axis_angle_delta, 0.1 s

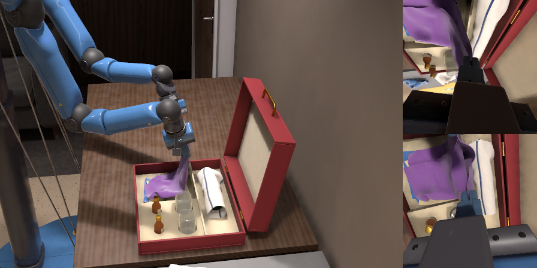R 540 -337 209, 27 31 -91, 96 -1 28, 2. L 541 -225 207, 24 -47 -85, 96 -2 29, 2. Base. Camera 346 -1741 1172, 15 83 -53, 99 -16 1

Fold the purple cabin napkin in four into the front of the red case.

right position: 1.7 0.0 -1.5; rotation: 0.07 1.00 -0.01 2.0; gripper: 0.0
left position: 1.7 0.0 -1.4; rotation: 0.01 1.00 0.01 2.1; gripper: 0.6
base: 0.0 0.0 0.0
